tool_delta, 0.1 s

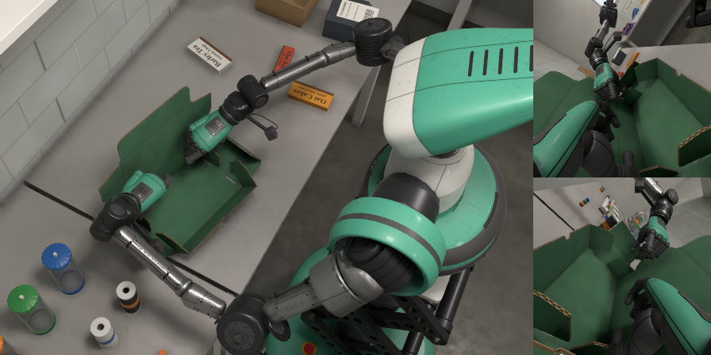R -90 1248 804, -36 93 2, -65 -23 -72, 24, tips 17 20 106, 16 74 108, 6 44 75, -10 41 66, -21 39 60. L -183 1212 666, -9 93 36, -59 24 -77, 25, tips 20 -18 106, 17 -74 108, 6 -43 74, -10 -40 66, -22 -39 59. Base. Camera 1321, 5 85 52, 100 -6 0

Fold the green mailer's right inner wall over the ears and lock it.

R499497508499500500501t499499501i500500500m500500500l499500500 L526514462492504502500t497499500i500500500m500500500r500500499l500500500 B500500500
